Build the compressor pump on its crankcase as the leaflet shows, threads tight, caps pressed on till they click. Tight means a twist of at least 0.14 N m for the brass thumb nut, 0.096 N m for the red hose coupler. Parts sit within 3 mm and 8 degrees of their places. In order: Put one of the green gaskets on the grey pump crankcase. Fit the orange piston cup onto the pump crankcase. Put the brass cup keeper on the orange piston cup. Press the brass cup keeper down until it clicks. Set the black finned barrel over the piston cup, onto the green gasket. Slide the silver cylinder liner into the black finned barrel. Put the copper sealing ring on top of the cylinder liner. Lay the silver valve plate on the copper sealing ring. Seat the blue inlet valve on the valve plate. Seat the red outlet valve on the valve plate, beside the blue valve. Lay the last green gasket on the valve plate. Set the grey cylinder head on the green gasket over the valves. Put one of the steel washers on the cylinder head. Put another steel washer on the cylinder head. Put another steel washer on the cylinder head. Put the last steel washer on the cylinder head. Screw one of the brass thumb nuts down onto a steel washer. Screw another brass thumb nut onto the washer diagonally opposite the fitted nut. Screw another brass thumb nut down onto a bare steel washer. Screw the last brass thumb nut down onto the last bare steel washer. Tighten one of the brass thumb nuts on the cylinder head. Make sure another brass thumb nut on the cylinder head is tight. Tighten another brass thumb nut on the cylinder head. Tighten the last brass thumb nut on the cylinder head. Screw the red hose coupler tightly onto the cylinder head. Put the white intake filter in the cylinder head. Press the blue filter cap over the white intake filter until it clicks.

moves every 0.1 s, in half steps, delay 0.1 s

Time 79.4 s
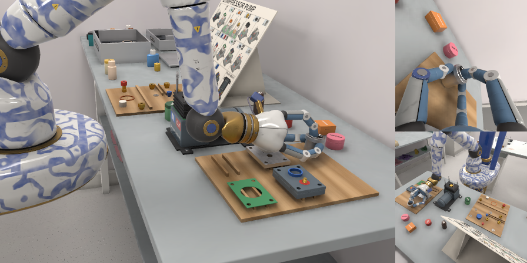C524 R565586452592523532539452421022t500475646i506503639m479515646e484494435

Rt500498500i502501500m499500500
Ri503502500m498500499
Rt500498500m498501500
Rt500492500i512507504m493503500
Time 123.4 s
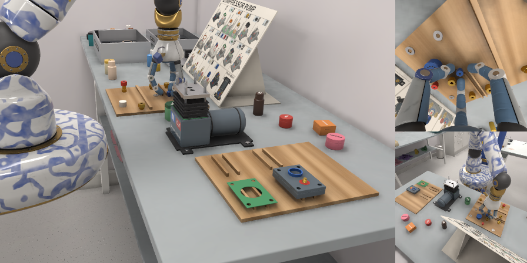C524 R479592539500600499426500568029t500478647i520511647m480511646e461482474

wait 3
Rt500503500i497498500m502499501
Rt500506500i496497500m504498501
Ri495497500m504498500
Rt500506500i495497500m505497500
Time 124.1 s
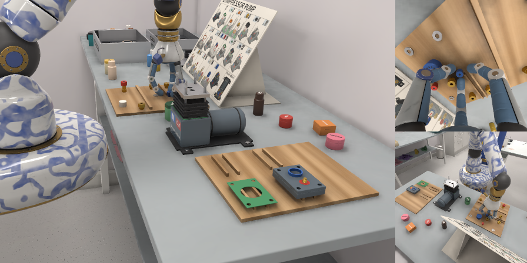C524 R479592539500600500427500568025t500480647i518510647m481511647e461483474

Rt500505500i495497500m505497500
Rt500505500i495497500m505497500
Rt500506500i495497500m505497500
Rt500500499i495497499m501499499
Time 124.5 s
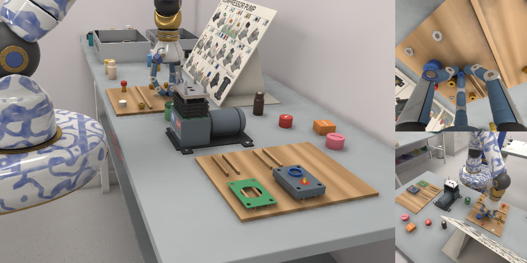C524 R479592539500600500427500568014t500486647i512507647m486508647e461483474

Rt500503499i498499499m504498498
Rt500506496i494497496m508495495
Rt500510495i491495494m512493493
Rt500508496i492496495m510493495
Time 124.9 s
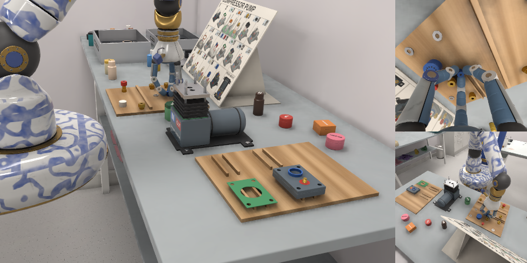C524 R479592539500600500427500568011t500487647i511506647m487508647e461483474

hold
hold
R499478498t500507497
R502454495500502500500
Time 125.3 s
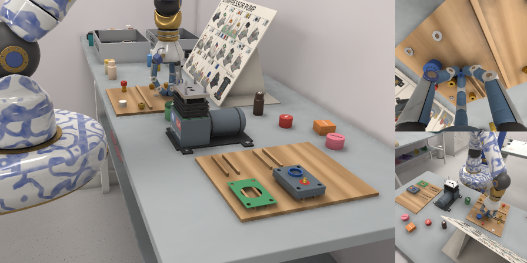C524 R479592539500600500427500568010t500488647i510506646m487508647e461483474

R507438473500514500500
R514432448500526500500
R517438426501538502500
R521446411501546502500t500509496i491495496m511492494
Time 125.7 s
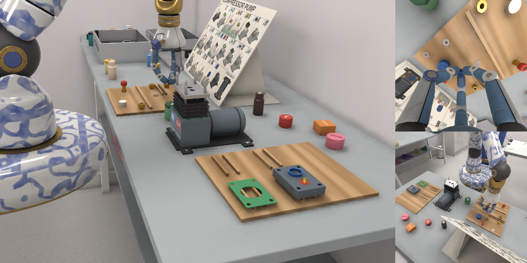C524 R481579533500600500434500575010t500487647i510506646m487508647e456475467

R523448406500550500500t500510496i490495495m512491493
R523448406498550501500m513491493
R523450406498550501500t500510495i489494494
R523450406498550501500
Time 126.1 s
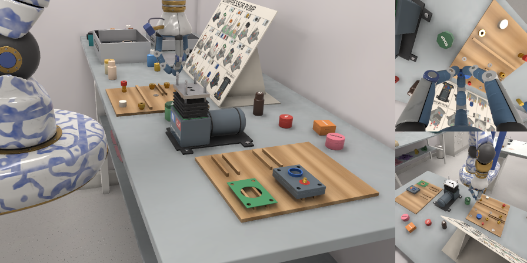C524 R485569516500600501461499592010t500488647i510506646m487508647e446465453

R523450406499550503500
R524450408499550503500
R525452405498552501500
R524458403498552501500
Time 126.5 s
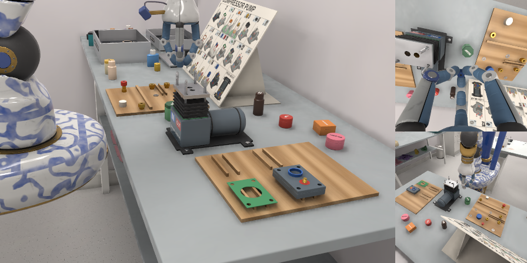C524 R491556493500600501503499600010t500488647i510506646m487508647e434460445

R522480409498548501500
R521506420498544501500
R513526452498526501500
R505534482t500508496i491495495m511492493
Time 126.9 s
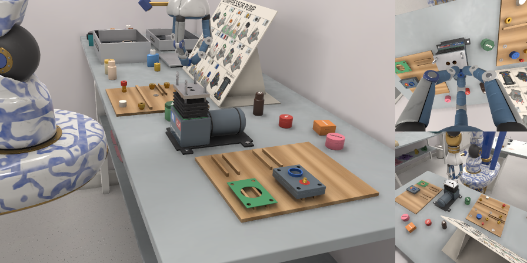C524 R496552473500600501540499592010t500488647i510506646m487508647e428459440

R501524497i492496496m510492494
Rt500507497i493496497m509493495
hold
Ri493496496
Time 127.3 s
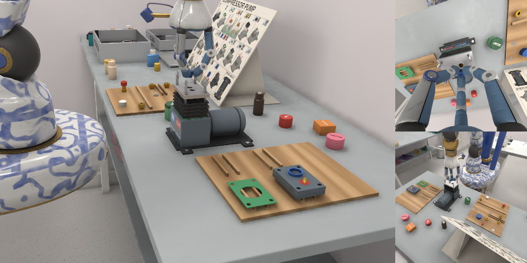C524 R497557471499600500543500590010t500488647i510506646m487508647e430459440

R500500500
R500504500500502500500
R500510500
R500512500
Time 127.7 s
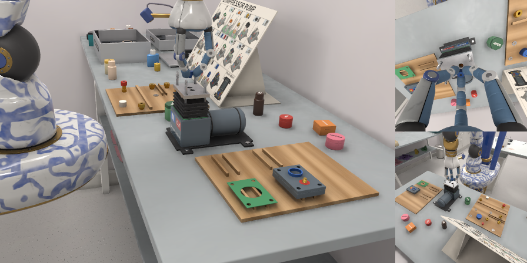C524 R497557471499600500543500590010t500487647i510505646m487508647e430459441

R498510501
R498510501
R500510500
R500510500
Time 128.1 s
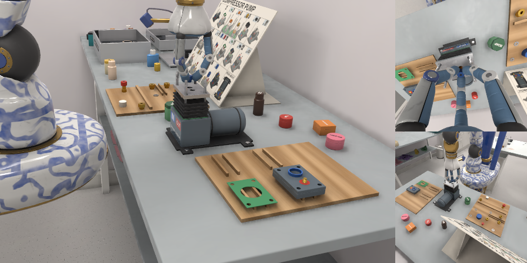C524 R497560471499600500543500590010t500487647i510506646m487508647e431460441

R499510498
R499508498
R500508500
R500508500
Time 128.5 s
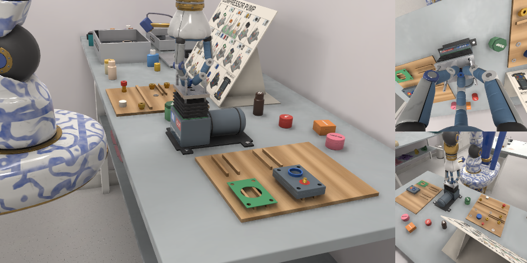C524 R497562471499600500543500590010t500487647i510506646m487508647e432460441

R500508500
R500500500
Rt500509496i492496496m510491494
hold
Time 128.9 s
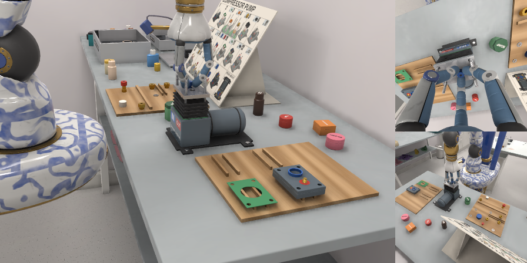C524 R497563471499600500543500590010t500488647i510505646m487508647e433460441

hold
hold
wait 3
R499502498
R499502498500498500500
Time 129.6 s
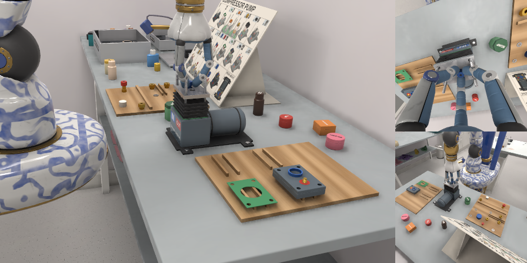C524 R497563471499600500543500590010t500488647i510506646m487507647e433460441

R502502499
Rt499510495i491495495m512491493
R503502501i490495495
R501502502
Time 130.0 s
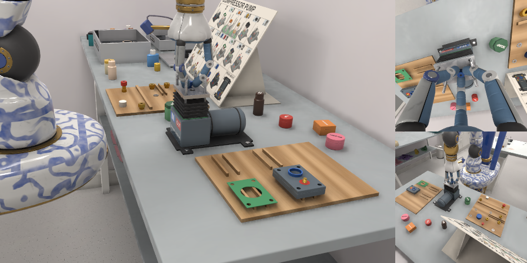C524 R497563471499600500542500591010t500488647i510506646m487507647e433460441

R499502503
R496500502
R496500500
hold
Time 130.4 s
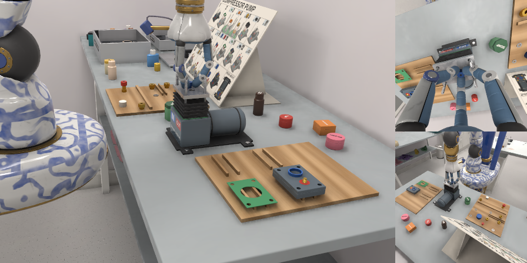C524 R497563471500600500543500591010t500488647i510506646m487507647e433460441

R498500496
R500500496
hold
R503500497
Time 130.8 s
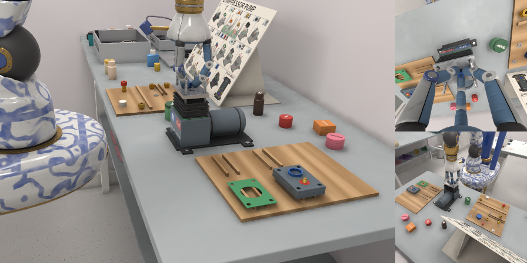C524 R497563471500600500542500591010t500488647i510506646m487507647e432460441

R504500498
hold
R503500501
hold
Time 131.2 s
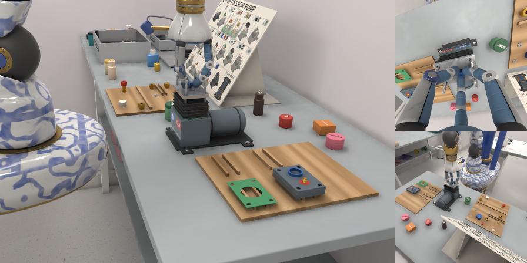C524 R497563471499600500543500591010t500488647i510506646m487507647e433460441

R503500501t499509496i493495497m511492494
Rt499507497i495496498m509493495
Rt499507496
Rt499508496i494497497m510493495
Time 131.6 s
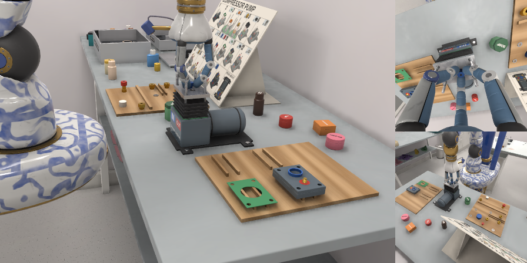C524 R497563471499600500543500591010t500488647i511506647m487507647e433460441

Rt499508496
R500502500
hold
Rt499508496i493496496
Rt499509496i492496496m511492494
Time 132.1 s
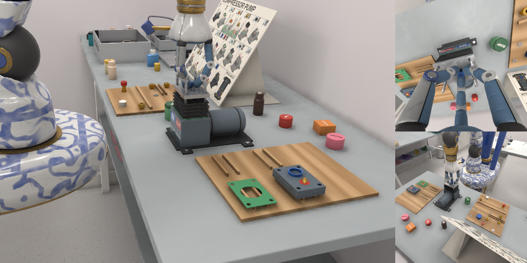C524 R497563471500600500543500590010t500488647i511506647m487508647e433460441

Rt499510495i491495495m512491493
Rt499510495
Rt500505498i495498498m506496497
Rt500499500i501500500m500500501
Ri501501500m499501500
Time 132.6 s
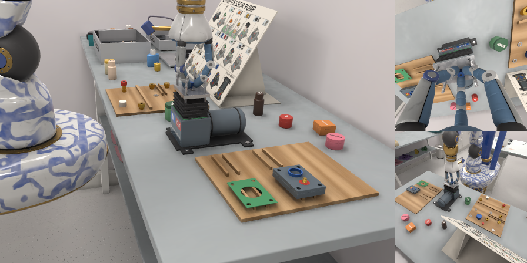C524 R497563471500600500543500591010t500488647i510506647m487507647e433460441

Rt500498500i502501500m498501500
Rt500498500m497501500
Rt500497500i503502500m496502500
Rt500492500i506504500m493503500
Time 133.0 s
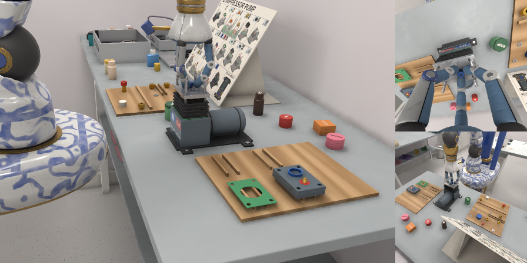C524 R497563471500600500543500591013t500486647i512506647m486508647e433460441

Rt500492500m493504500
Rt500492500i504503500m494503500
hold
hold
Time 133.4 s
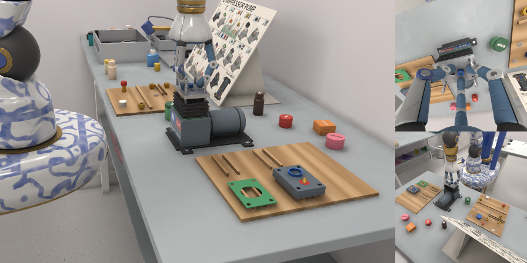C524 R497563471499600500543500591027t500478647i517510647m480511647e433460441

Rt500501499i498499499m501499499
R498486501t500506498i494497497m507496497
R498466501t500509497i490494495m511494496
R500450515500504500500t500509497i490494495m511494495
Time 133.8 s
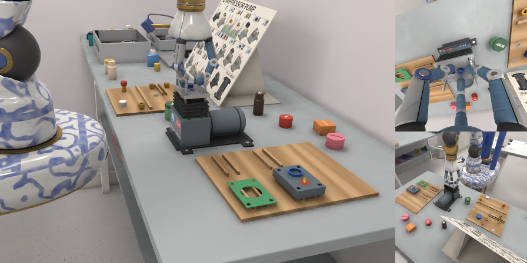C524 R497561471499600500542500591022t500480645i515508645m482510645e433460441

R500442539500510500500t500498502i505503502m498502502
R499464566500514500500i508505504m494503504
R500500588500518500500
R503528598500520500500
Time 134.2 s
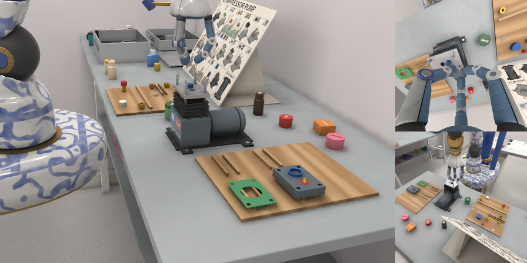C524 R497552482500600500550500587021t500481646i515509645m484509646e431460442

R501542598500520500500
R501546598502520499500
R501546598502520499500
R500546597502520499500
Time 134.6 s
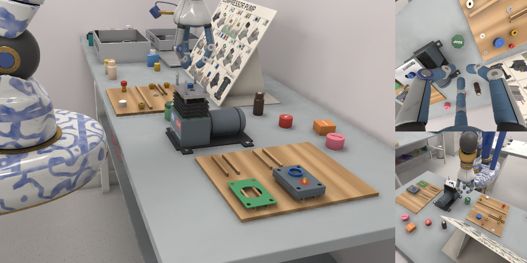C524 R497561504499600499563501578025t500479647i517510646m482510647e443464450

R500546597502522499500
R500546597502522499500
R502546596502520499500
R501544594504518498500
